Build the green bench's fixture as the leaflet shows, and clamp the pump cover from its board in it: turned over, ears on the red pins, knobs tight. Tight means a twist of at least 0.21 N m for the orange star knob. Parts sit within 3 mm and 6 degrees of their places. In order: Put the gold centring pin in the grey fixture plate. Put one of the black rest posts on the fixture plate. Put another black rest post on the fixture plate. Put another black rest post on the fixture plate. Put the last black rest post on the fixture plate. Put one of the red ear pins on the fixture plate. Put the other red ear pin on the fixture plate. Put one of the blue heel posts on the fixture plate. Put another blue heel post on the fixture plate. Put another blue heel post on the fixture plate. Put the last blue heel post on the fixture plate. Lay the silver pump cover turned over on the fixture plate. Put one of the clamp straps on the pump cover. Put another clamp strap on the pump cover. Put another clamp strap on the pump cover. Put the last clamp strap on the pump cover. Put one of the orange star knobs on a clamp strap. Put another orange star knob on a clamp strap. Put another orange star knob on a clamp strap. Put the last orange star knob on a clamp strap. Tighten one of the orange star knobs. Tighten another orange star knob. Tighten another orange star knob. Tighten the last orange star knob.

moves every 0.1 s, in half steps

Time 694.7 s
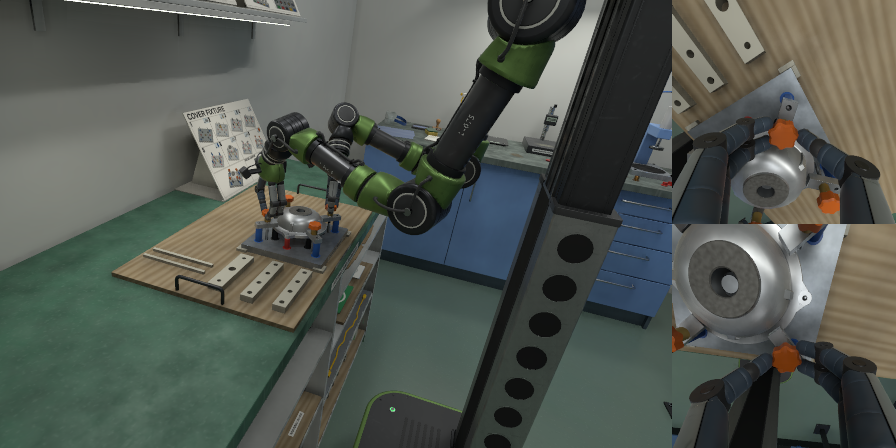C524 R510608521500600500513500599024t500480644i512521646m488521646e595572531 L469608501500600500445501584024t500522644i512480646m488481645e550569440

R500498500500626500500i500484495 L504496500500624500500t500487496i500512497m500512497
R500498500500640500500t500512496i500489497m500488496 L504496500500640500500t500488496i500511497m500510497
R500498500501644503500t500511497i500490498m500489497 L504496500503644499500
R500498500501636503500t500509497i500492498m500492497 L504496500503638499500t500490497i500509497m500508497
R502498501500594504500t500503499i500497499m500497499 L503496499503594499500t500497499i500503499m500503499
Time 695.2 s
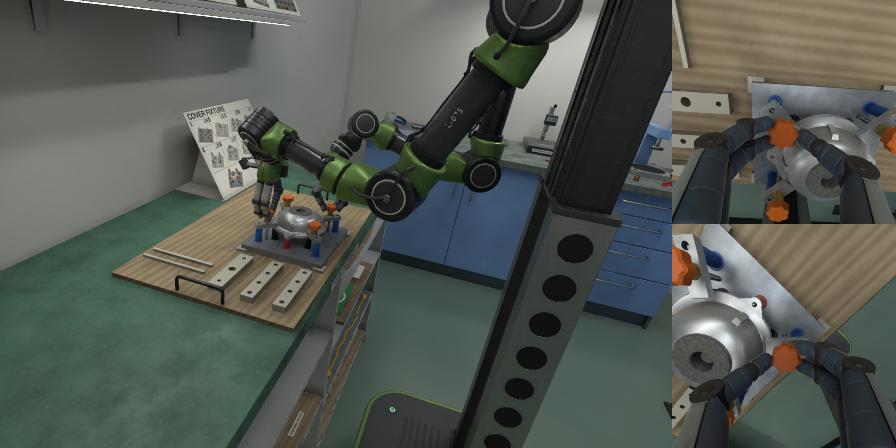C524 R509608522501600500591499542025t500480644i512521646m488521646e608573530 L469608501499600500541501591025t500522644i512480646m488481646e539564443

R502498501500538504500t500499500i500501500m500501500 L502496501501538498500t500501500i500499500m500499500
R503498499499466502500m500501500 L502498501501466498500t500502500i500499500m500499500
R504498497500412500500t500499500 L502498501500412500500
R503500499500376500500 L501498498500376500500
R503498499500360500500 L501498498500360500500
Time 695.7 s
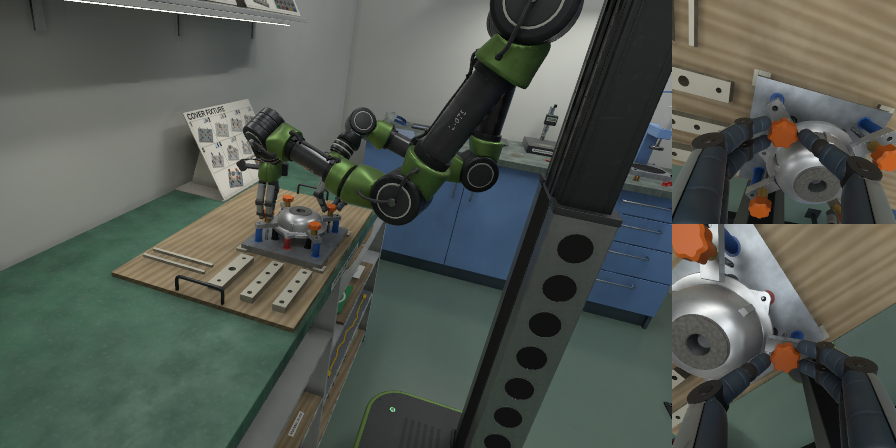C524 R509608522500600500567500575029t500477644i512523646m488522646e606573530 L469608501501600499503501600029t500524644i512478646m488479646e541565442

R503498499500354500500i500500499 L500498500500354500500t500499500
R501498498500362500500t500501499 L499498502501362503500
R501498498498402499500t500502499 L499498502502402505500
R501498498498448499500
L502498501501484503500
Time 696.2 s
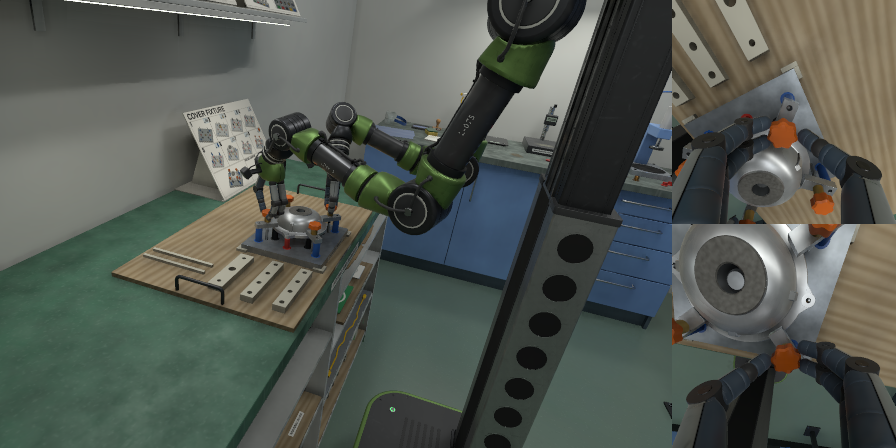C524 R509608521499600500498500600028t500478644i512523645m488523646e593572531 L469608501500600500434500575028t500524644i512478646m488479646e550569440

R503498499 L503498499
Ri500499500
Rt500496502i500498501m500501500 Li500502500
R502500501500504500500 L503498499500504500500t500494499i500506499m500506499
R502500501501514498500i500497501 L503498499500514500500t500488496i500511497m500511497
R502500501501550498500t500503499i500498499m500496499 L503498499500550500500t500486495i500513496m500512496
R500498500501592498500t500513496i500492497m500489497 L503498499500592500500t500486496
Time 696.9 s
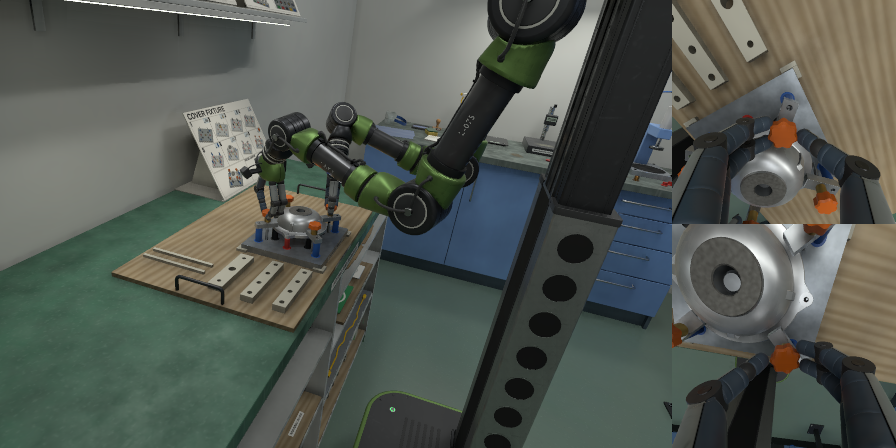C524 R509608522500600500501500600031t500474645i512522647m488524646e594572531 L469608501500600500436500577025t500522644i512479646m488481646e550569440

R501500498500624500500t500521492i500486495m500483495 L503498499500624500500t500487496m500510497
R501498498501640503500t500521492i500486495m500483495 L503498499502638501500
R503498499501644503500t500520492i500485495m500483494 L503498499502644501500
R502498501501638503500t500515495i500489497m500487496 L503498499503636499500t500490497i500509497m500508498
R501496498500594504500t500505499i500496499m500496499 L503498499501594498500t500497499i500503499m500503499
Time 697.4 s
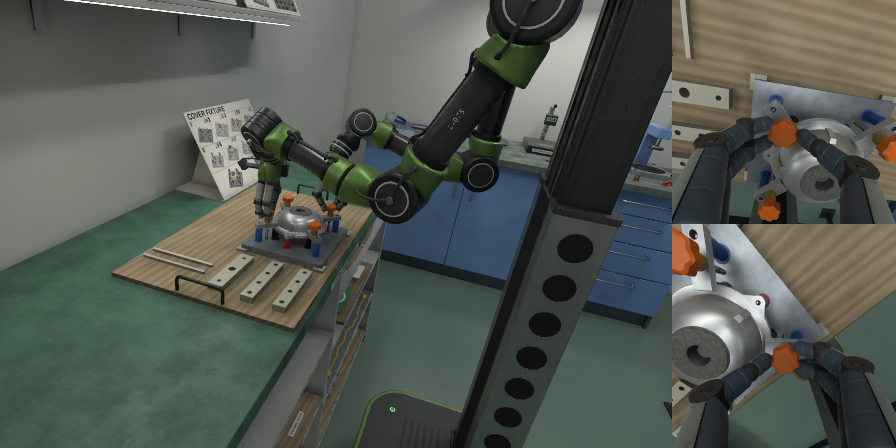C524 R509608522502600500586498551024t500479644i512519645m488520646e607573530 L469608501499600500533501594024t500522644i512480646m488481646e539564443

R501498498500538504500t500499500i500501500m500501500 L503498499501538498500t500501500i500499500m500499500
R502498497501466503500t500499500i500502500m500501500 L502498501500466500500t500502500i500498500m500498500
R504498497500412500500 L500498500500412500500
R504498497500376500500 L500498500500376500500
R501498498498362499500 L501498498500360500500
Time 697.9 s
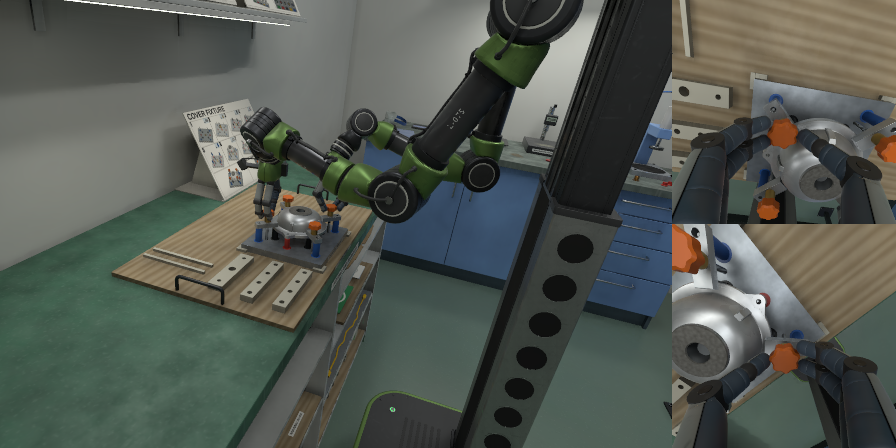C524 R509608522501600501574499568028t500477644i512522646m488522646e606573530 L469608501500600499513501599029t500524644i512477646m488478646e541565442

R503498499497356501500 L501498498502356501500
R503498499497362501500t500498501i500497501m500498501 L500498500501364503500t500503501i500503500m500502500
R503498499497404501500t500506499i500495499m500495499 L499498502503406504500t500497500i500504499m500504499
R501498498498462499500t500515495i500489497m500488496 L502498501501462503500t500488497i500510497m500509497
R501498498501534498500t500522491i500484494m500484494 L502498501501534503500t500479493i500515495m500515495
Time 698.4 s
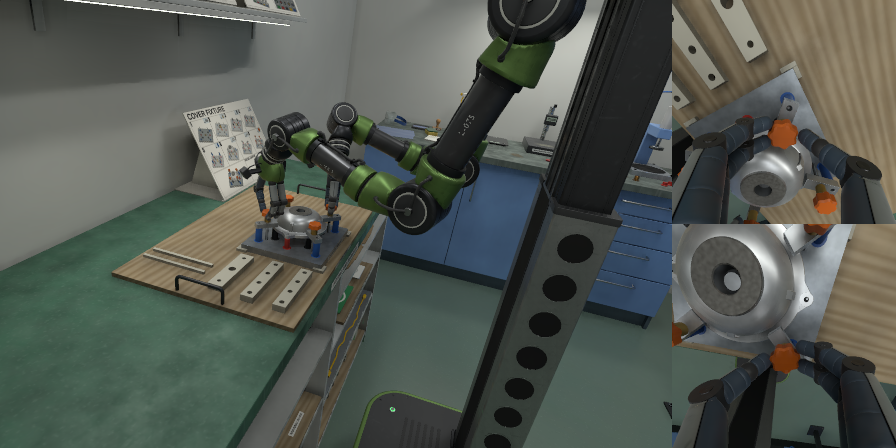C524 R510608522500600500500500600026t500478644i512521646m488520646e594572531 L469608501500600500436500577026t500523644i512479646m488479646e550569440

R500498500501590498500t500518492 L504498500500588500500t500480492i500517494m500517494
R500498500501626498500t500518494m500484495 L504498500500624500500t500480492i500517494m500517494
R500498500500640500500t500517494i500486495m500485495 L504498500500640500500t500481493i500515495m500516495
R502498501501644503500t500516494 L504498500502644501500t500482493m500514495
R502498501501636503500t500512496i500489497m500489497 L504498500503638499500t500487496i500511497m500511497
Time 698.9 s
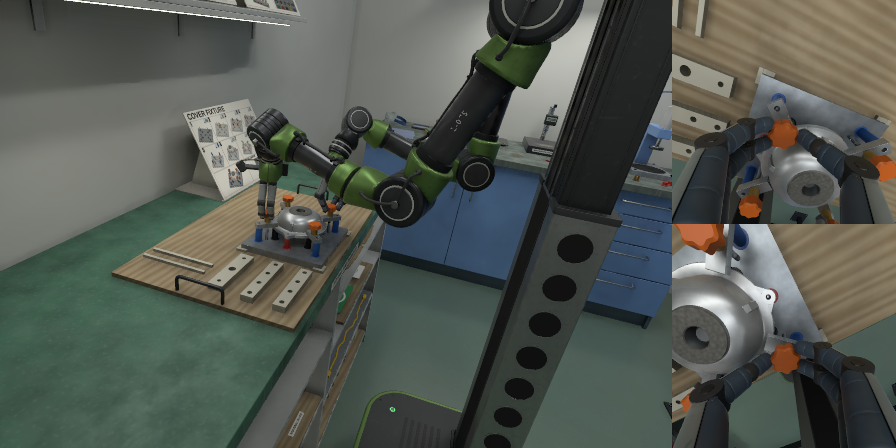C524 R509608522502600500574499567024t500479644i512520646m488520646e605573530 L469608501499600499513501599024t500521644i512481646m488481646e542566442

R500496500501594503500t500504499i500496499m500496499 L504498500503594499500t500496499i500504499m500504499
R500498500501538503500t500499500i500501500m500501500 L504498500501538498500t500501500i500499500m500499500
R503498499501466503500t500498500i500502500m500502500 L503498499500466500500t500502500i500499500m500499500
R504498497502412501500 L503498499498412499500
R504498497500376500500 L501498498500374500500
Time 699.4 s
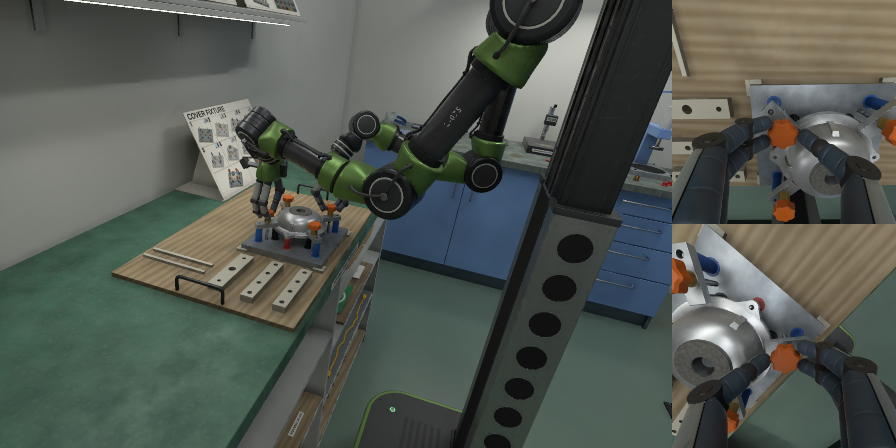C524 R509608522501600500585499552029t500477644i512522646m488522646e608573530 L469608501500600499532501595028t500524644i512478646m488479646e539564443

R501498498500360500500 L500498500500358500500
R503498499497356501500 L500498500502354501500i500501499
R503498499497362501500t500497501i500497500m500497500 L499498502503362504500t500502501i500499500m500499500
R503498499498406499500t500505499i500495499m500494499 L499498502503404504500t500493499i500506499m500506499
R501498498498462499500t500514495i500488496m500488496 L499498502503460504500t500484495i500512496m500512496
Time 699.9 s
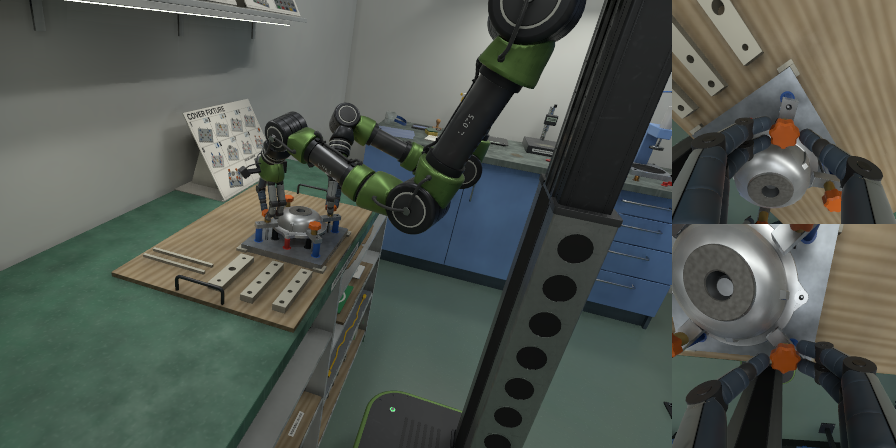C524 R510608522500600500504500600029t500476645i512522646m488521646e594572531 L469608501501600500439501579029t500525645i512479646m488479646e550569440

R501500498499534497500t500522491i500483494m500483493 L500496500501532503500t500478491i500518494m500517494
R500500500501588498500m500484494 L503496499499588502500t500481492
R500498500501624498500t500517494i500486496m500485495 L503496499500624500500t500484494i500516495m500514496
R500498500502640501500t500512497i500490498m500489497 L503496499502640501500
R500498500501644503500t500514496i500489497m500487496 L503496499503646499500t500483494
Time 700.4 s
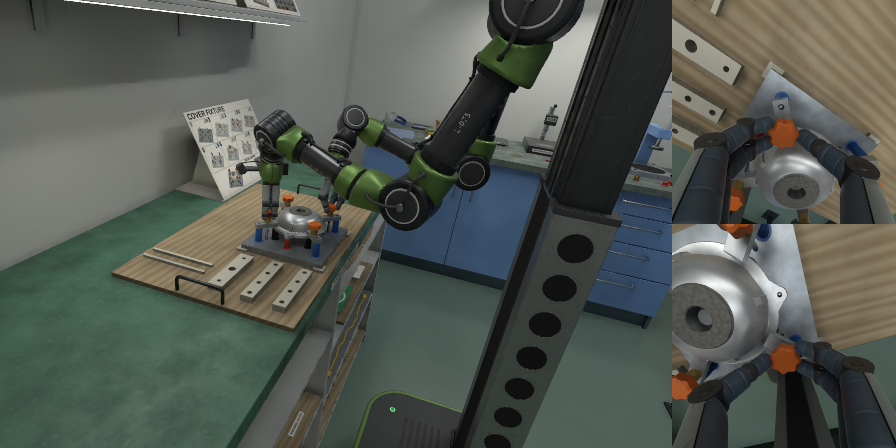C524 R509608522502600501558498582024t500479644i512520646m488520646e602573530 L469608501500600499491501600024t500522644i512480646m488482646e544567441

R500498500501636503500t500511497i500491497m500489497 L503496499503638499500t500487496i500512497m500510497
R500498500500594504500t500504499i500497499m500496499 L502496501503596499500t500496499i500504499m500503499
R500498500501538503500t500499500i500501500m500501500 L502496501503538499500t500501500i500499500m500499500
R501498498499466502500 L502496501501466498500t500502500i500498500m500498500
R504500497500412500500 L502498501500412500500
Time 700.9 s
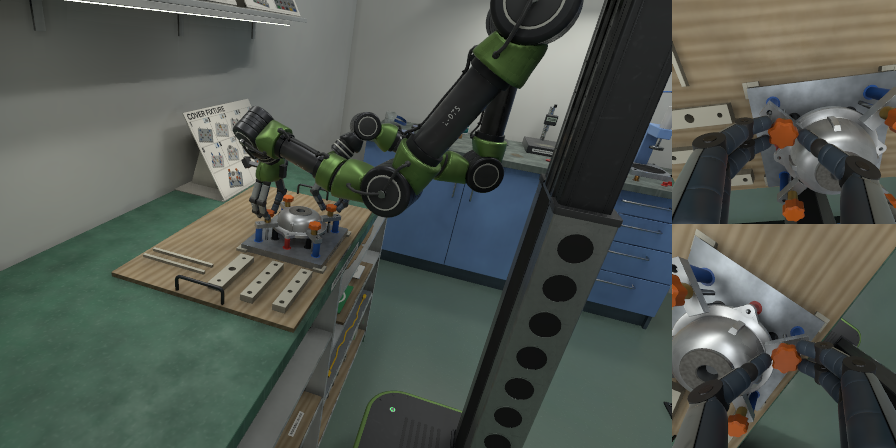C524 R509608522501600500592499539028t500477644i512522646m488522647e609573530 L469608501500600500545500589028t500524644i512478647m488480646e537563444

R504500497500376500500 L500498500500376500500
R503498499499360502500t500500499 L502500501500360500500m500501499
R503498499497354501500i500499499 L500498500502356501500
R501498498498362499500t500501500i500498499m500498499 L500498500501362503500t500502501i500503500m500501500
R501498498498404499500t500509498i500492498m500491498 L500498500503406504500t500494499i500506498m500505499
